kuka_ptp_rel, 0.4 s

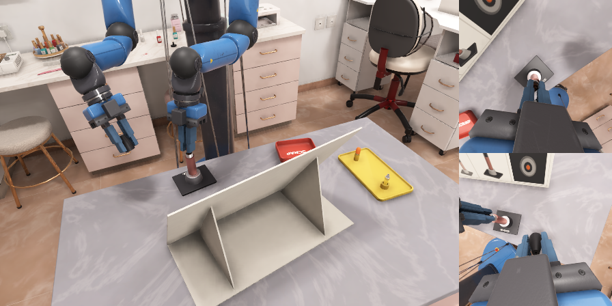R joints -9 14 90 22 -85 -48, 575 -57 174, 26 41 -87, 85 -53 0, 25. L joints -17 7 96 0 -89 0, 513 81 129, 24 -7 -97, -31 -95 -1, 10. Torso joints 803. Base. Camera 1146 339 630, -76 -17 -62, -16 98 -7

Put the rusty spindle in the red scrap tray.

R: PTP_REL {A1 -0.01, A2 0.05, A3 -0.08, A4 -0.01, A5 0.02, A6 0.01}
R: GRIP(0.2)
L: PTP_REL {A1 0.07, A2 0.64, A3 3.39, A4 0.03, A5 -4.04, A6 -0.08}
L: GRIP(0.0)
